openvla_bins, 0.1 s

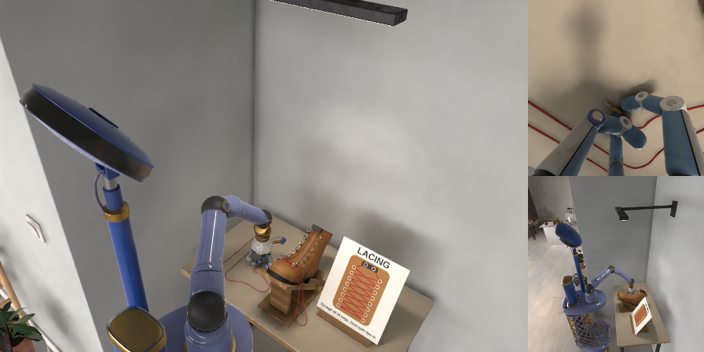R -8 376 1857, -2 82 57, -30 54 -79, 25, tips 0 28 100, 15 9 132, -15 9 132. Base. Camera 2174, 2 -82 -57

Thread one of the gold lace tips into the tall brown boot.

127 128 127 127 135 134 46 128 128 129 128 128 128 128 128 128 128 128 128
